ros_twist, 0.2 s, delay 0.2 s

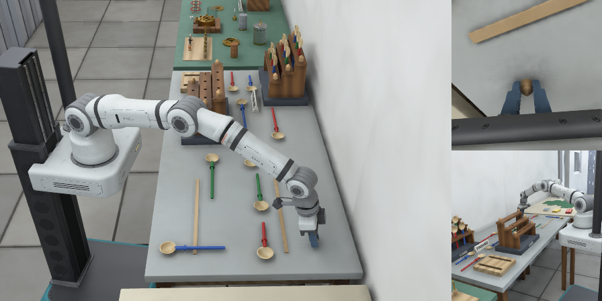R 826 -228 866, 26 -2 -97, 7 100 0, 18. Base. Camera 722 -1274 1969, -12 79 -60, 99 16 0

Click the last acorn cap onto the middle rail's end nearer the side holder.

twist: {linear: {x: -0.003, y: 0.010, z: 0.087}, angular: {x: 0.00, y: 0.00, z: 0.00}}
gripper: {position: 0.000}
cmd_vel: {linear: {x: 0.000, y: 0.000}, angular: {z: 0.00}}
